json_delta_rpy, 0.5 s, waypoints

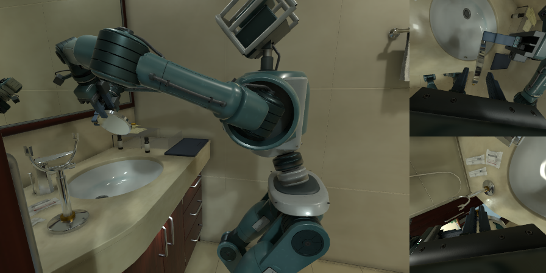R 623 48 261, -3 80 -60, 3 -60 -80, 7. L 542 94 310, 3 -59 -81, -1 -81 59, 40. Base. Camera 57 767 406, 21 -94 -25, -98 -22 -2

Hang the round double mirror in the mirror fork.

{"right": {"position": {"x": -0.5, "y": -0.3, "z": -0.6}, "rotation": {"roll": -0.1, "pitch": -0.2, "yaw": 0.0}, "grip": 0.00}, "left": {"position": {"x": 0.2, "y": -15.1, "z": -23.2}, "rotation": {"roll": -0.5, "pitch": -0.3, "yaw": 0.0}}, "base": {"forward": 0.0, "left": -0.1, "turn_left": 0.0}}
